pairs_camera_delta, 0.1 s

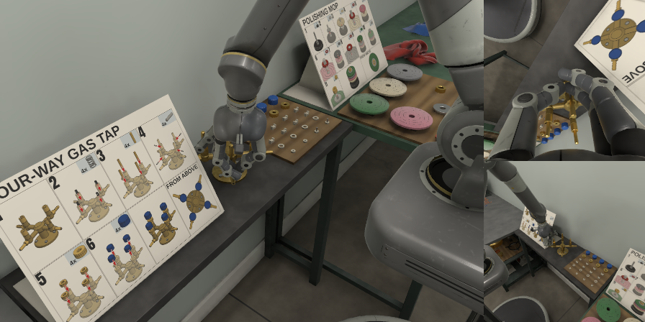R -12 7 1020, -6 69 72, -100 -9 1, 0, tips 0 -9 175, 30 -2 174, 0 9 178, -30 104 173. Base. Camera 727, 0 -79 -61

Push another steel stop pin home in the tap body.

position x=+0 y=-1 z=+2 thumb thumb_x=+0 thumb_y=+11 thumb_z=-5 index index_x=+0 index_y=+0 index_z=+0 middle middle_x=+0 middle_y=-12 middle_z=-5 ring ring_x=+0 ring_y=+4 ring_z=-3 | base forward=+0 left=+0 turn_left=+0.0
